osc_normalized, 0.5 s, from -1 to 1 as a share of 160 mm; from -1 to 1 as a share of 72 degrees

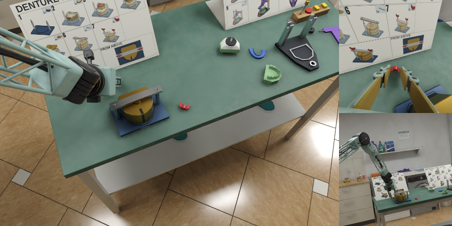R 801 675 33, 25 52 -82, 90 -43 0, 38. Camera 756 63 832, 21 45 -87, 91 -41 1

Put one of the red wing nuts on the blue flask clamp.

[-0.011, -0.031, 0.179, -0.050, 0.017, 0.045, 0.68]
